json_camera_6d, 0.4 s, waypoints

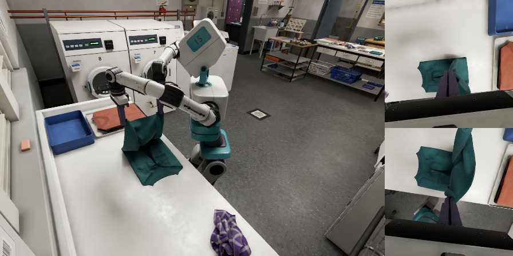R -186 -96 1171, -5 82 57, -59 -48 64, 3. L -364 -29 1056, -5 82 57, -60 -48 64, 2. Base. Camera 1731, 6 -82 -57
{"right": {"position": [-0.186, -0.096, 1.171], "rotation": [-0.803, 0.303, -0.513, -0.594, -0.483, 0.644], "gripper": 0.003}, "left": {"position": [-0.364, -0.029, 1.056], "rotation": [-0.799, 0.307, -0.516, -0.598, -0.484, 0.639], "gripper": 0.002}, "base": [0.000, 0.000, 0.000]}

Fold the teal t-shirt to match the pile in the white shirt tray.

{"right": {"position": [-0.187, -0.097, 1.172], "rotation": [-0.803, 0.296, -0.518, -0.593, -0.484, 0.643], "gripper": 0.001}, "left": {"position": [-0.365, -0.030, 1.057], "rotation": [-0.800, 0.303, -0.519, -0.597, -0.490, 0.635], "gripper": 0.001}, "base": [0.000, 0.000, 0.008]}
